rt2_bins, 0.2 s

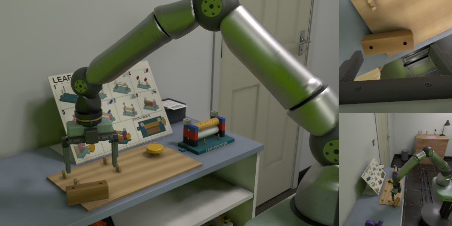R 550 291 106, 0 0 -100, -40 -92 0, 110. Base. Camera -312 778 576, 71 -63 -32, -66 -75 0

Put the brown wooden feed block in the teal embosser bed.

0 126 140 117 128 128 137 0 128 128 128
